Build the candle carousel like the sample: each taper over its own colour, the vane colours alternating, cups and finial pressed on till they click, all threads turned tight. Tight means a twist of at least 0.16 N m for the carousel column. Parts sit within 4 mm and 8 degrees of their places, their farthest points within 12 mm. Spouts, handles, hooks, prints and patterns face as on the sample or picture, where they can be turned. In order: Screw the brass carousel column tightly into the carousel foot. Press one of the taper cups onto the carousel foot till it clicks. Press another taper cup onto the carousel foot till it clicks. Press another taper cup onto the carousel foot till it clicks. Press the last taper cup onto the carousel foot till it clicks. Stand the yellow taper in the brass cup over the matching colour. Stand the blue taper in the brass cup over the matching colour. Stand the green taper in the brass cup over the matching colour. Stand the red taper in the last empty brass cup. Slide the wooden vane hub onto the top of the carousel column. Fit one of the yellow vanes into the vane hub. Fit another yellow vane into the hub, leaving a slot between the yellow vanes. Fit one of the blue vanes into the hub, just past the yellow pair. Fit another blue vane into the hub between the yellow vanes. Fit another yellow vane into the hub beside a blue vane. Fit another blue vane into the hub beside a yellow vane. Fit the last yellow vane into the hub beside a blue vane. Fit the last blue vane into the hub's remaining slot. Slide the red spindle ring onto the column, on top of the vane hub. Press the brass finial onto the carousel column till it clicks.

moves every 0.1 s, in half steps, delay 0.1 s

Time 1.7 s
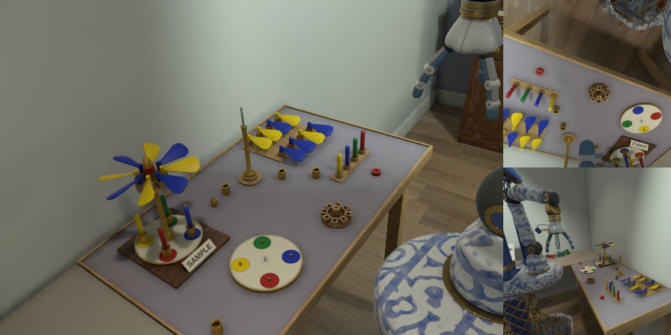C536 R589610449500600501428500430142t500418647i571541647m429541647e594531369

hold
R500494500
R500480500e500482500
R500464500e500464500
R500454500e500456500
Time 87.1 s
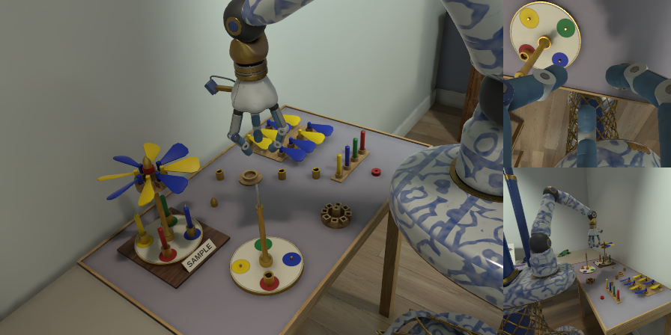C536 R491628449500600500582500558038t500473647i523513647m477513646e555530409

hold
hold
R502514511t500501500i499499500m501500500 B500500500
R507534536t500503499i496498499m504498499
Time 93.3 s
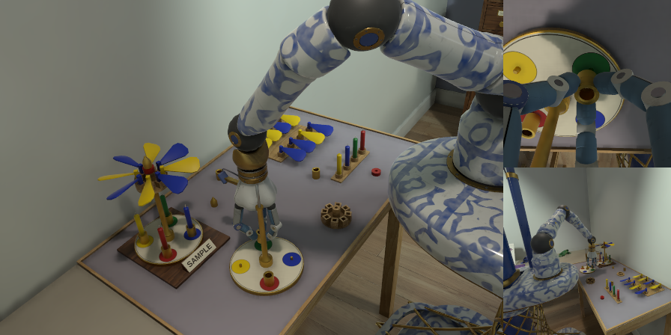C536 R486678435500600495594502535014t500485645i513507645m486507646e533555409

R502508504
R501510503
R500510500
R500510500
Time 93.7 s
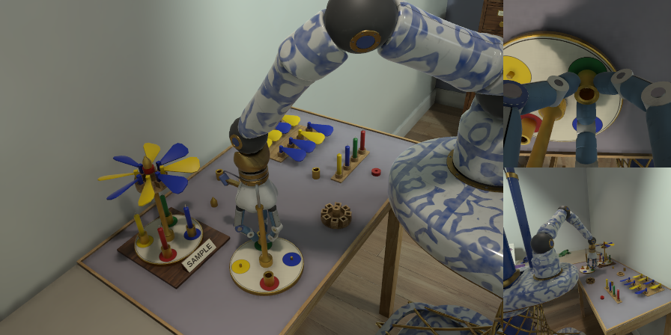C536 R487680436500600495594501535014t500485645i513507645m486507646e532556410

R500518500i478485484m525488483
R501526498
R501530498
R498530499
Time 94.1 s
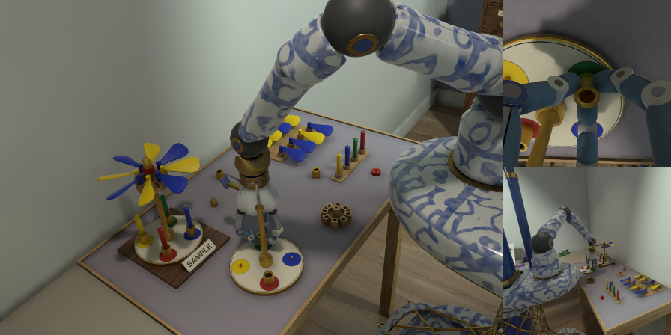C536 R487683436500600495594502535014t500485645i514506645m488508644e530557410

R500528500i474488483m522486485
hold
R500512500
R500502500
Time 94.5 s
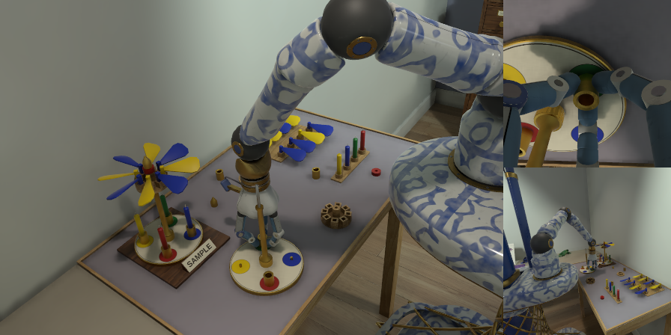C536 R487684436500600495594502535014t500485645i513506644m488508644e530558410

R500494500
R499490502e504498491
R499490502e503500492
Rm524486483e502496497
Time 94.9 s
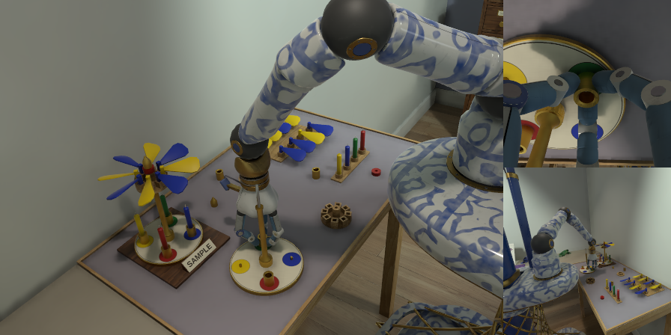C536 R487683436501600495594501535014t500485645i514506645m487508645e530558409

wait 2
R500496500t500514493i480490488m519489488
R500498500t500505498i493496497m507496497
Rt500499500i501500500m499500500
Rt500499500i501501500m499501500
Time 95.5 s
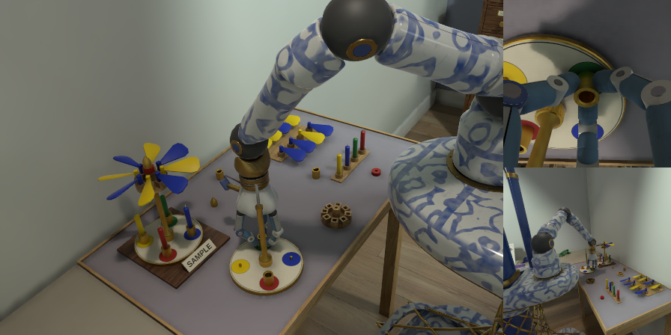C536 R487683436500600495594501535015t500484645i514506645m487508645e530558409

Rt500498499i501501499m499501499
Rt500498499i501501499m498501499
Rt500496500i503502500m497502500
Rt500497500
R500498500t500498501i503502501m497502501
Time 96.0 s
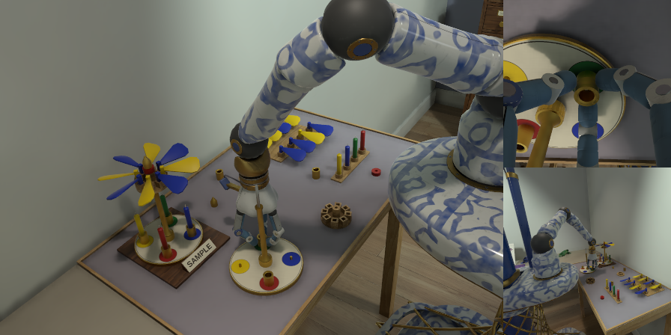C536 R487683436500600495594502535022t500481645i517507645m484510645e530558409

R500482500t500498501i502503501m497501501
R501466503t500498501i502503501m497501501
R504460515500498500500t500498501m497501501
R507464533500492500500
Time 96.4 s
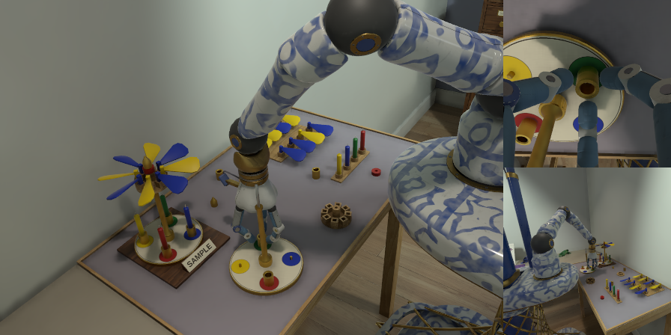C536 R487679436500600495594502535028t500478646i520510646m481511646e532556409

R516468566502476501500t500499500i501501500
R529470594502460501500t500499500
R543476605502448501500
R553482608503442502500
